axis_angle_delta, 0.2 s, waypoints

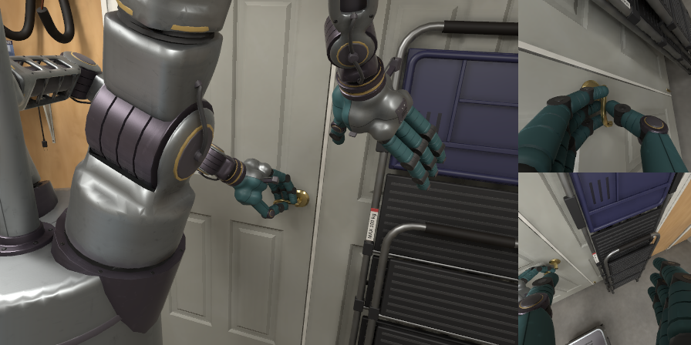R 508 -495 1269, 66 -24 -71, -41 -91 -8, 202, tips 0 -119 232, 37 117 234, 0 116 235, -37 116 235. L 782 -205 967, 64 -51 -57, -66 0 -75, 7, tips 0 16 231, 37 -4 231, 0 -19 235, -37 -9 233. Camera -371 -473 1515, 89 28 -35, 32 -95 4

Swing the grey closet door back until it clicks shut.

right position: 0.0 0.0 0.0; thumb: 0.0 0.0 0.0; index: 0.0 0.0 0.0; middle: 0.0 0.0 0.0; ring: 0.0 0.0 0.0
left position: -0.6 0.1 0.0; rotation: -0.02 0.49 0.87 0.2; gripper: 0.0; thumb: 0.0 -1.5 -0.6; index: 0.0 0.0 0.0; middle: 0.0 1.4 -0.5; ring: 0.0 0.6 -0.2
